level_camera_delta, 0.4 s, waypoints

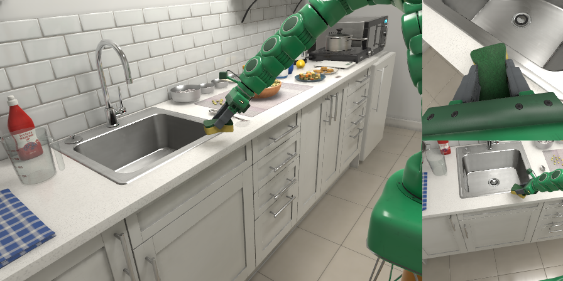R -7 377 988, -70 72 -7, -10 1 100, 45. Camera 455, -3 41 91, 100 8 0

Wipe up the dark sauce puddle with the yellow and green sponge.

R420501434500479501499
